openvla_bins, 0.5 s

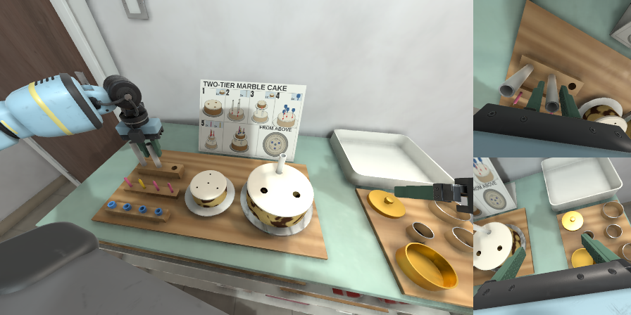R 367 72 285, 10 18 98, 98 13 -13, 110. L -289 -16 545, 1 73 69, 100 -4 4, 30. Base. Head 20 43. Camera 472, 0 -73 -68

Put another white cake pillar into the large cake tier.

128 128 128 128 128 128 255 128 128 128 128 128 128 29 128 128 128 128 128
